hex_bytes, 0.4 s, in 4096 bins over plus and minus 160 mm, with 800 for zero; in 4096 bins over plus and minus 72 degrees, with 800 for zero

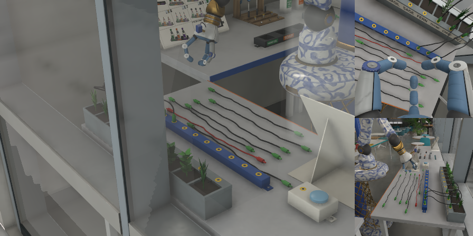R 32 782 1872, -36 86 -37, -57 11 82, 35, tips 0 -25 133, 22 13 132, -22 13 132. Base. Camera 1013, -2 47 88, 100 5 0

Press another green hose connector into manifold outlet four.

655418A6271369BB56C03800800800800800800800800800800800800
